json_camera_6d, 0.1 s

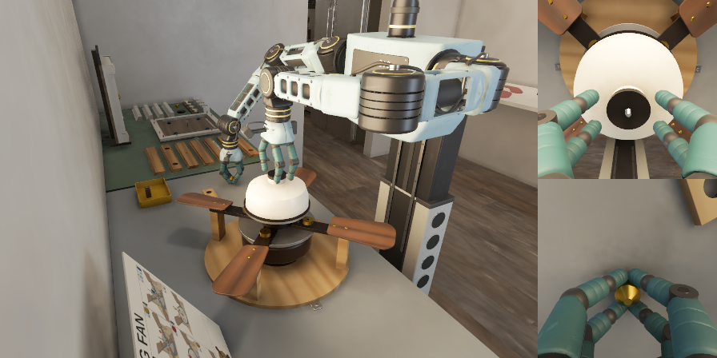R -144 -2 1370, 1 89 45, -100 -3 9, 0, tips 18 -7 131, 19 8 131, -19 8 132, -19 -8 131. L 21 -21 873, 0 89 45, -42 -40 81, 55, tips 19 35 131, 19 -36 131, -19 -36 131, -19 37 130. Base. Camera 631, -1 -89 -46
{"right": {"position": [-0.144, -0.002, 1.370], "rotation": [-0.090, 0.452, -0.887, -0.996, -0.030, 0.086], "gripper": 0.000, "thumb": [0.018, -0.007, 0.131], "index": [0.019, 0.008, 0.131], "middle": [-0.019, 0.008, 0.132], "ring": [-0.019, -0.008, 0.131]}, "left": {"position": [0.021, -0.021, 0.873], "rotation": [-0.906, 0.189, -0.379, -0.423, -0.405, 0.811], "gripper": 0.055, "thumb": [0.019, 0.035, 0.131], "index": [0.019, -0.036, 0.131], "middle": [-0.019, -0.036, 0.131], "ring": [-0.019, 0.037, 0.130]}, "base": [0.000, 0.000, 0.000]}

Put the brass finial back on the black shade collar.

{"right": {"position": [-0.144, -0.013, 1.363], "rotation": [-0.086, 0.455, -0.886, -0.996, -0.029, 0.082], "gripper": 0.000, "thumb": [0.018, 0.009, 0.123], "index": [0.019, -0.015, 0.119], "middle": [-0.019, -0.015, 0.119], "ring": [-0.019, 0.015, 0.119]}, "left": {"position": [0.031, -0.042, 0.830], "rotation": [-0.906, 0.189, -0.378, -0.423, -0.404, 0.811], "gripper": 0.055, "thumb": [0.019, 0.035, 0.130], "index": [0.019, -0.036, 0.131], "middle": [-0.019, -0.036, 0.131], "ring": [-0.019, 0.035, 0.131]}, "base": [0.000, 0.000, 0.000]}
